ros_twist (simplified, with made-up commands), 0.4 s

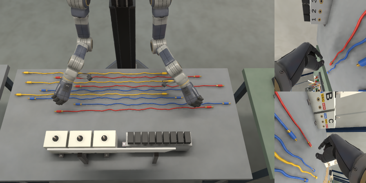R 520 -335 76, 5 -64 -76, 100 4 3, 7, tips 15 31 124, 15 62 125, 6 44 74, -10 40 66, -21 39 59. L 538 417 77, 1 73 -68, -100 -2 -3, 0, tips 16 -37 123, 16 -56 124, 6 -44 73, -10 -40 65, -21 -39 59. Base. Camera 1076 81 1202, -47 1 -88, 1 100 0

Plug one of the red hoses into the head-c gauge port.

right_twist: {linear: {x: 0.076, y: 0.007, z: -0.050}, angular: {x: -0.26, y: -0.02, z: 0.03}}
right_gripper: {position: 0.008}
right_thumb: {thumb_x: 0.000, thumb_y: 0.000, thumb_z: 0.000}
right_index: {index_x: 0.000, index_y: 0.000, index_z: 0.000}
right_middle: {middle_x: 0.000, middle_y: 0.000, middle_z: 0.000}
right_ring: {ring_x: 0.000, ring_y: 0.000, ring_z: 0.000}
right_little: {little_x: 0.000, little_y: 0.000, little_z: 0.000}
left_twist: {linear: {x: 0.023, y: 0.147, z: -0.054}, angular: {x: 0.00, y: 0.00, z: 0.00}}
left_gripper: {position: 0.008}
left_thumb: {thumb_x: 0.000, thumb_y: 0.000, thumb_z: 0.000}
left_index: {index_x: 0.000, index_y: 0.000, index_z: 0.000}
left_middle: {middle_x: 0.000, middle_y: 0.000, middle_z: 0.000}
left_ring: {ring_x: 0.000, ring_y: 0.000, ring_z: 0.000}
left_little: {little_x: 0.001, little_y: -0.001, little_z: -0.002}
cmd_vel: {linear: {x: 0.000, y: 0.000}, angular: {z: 0.000}}
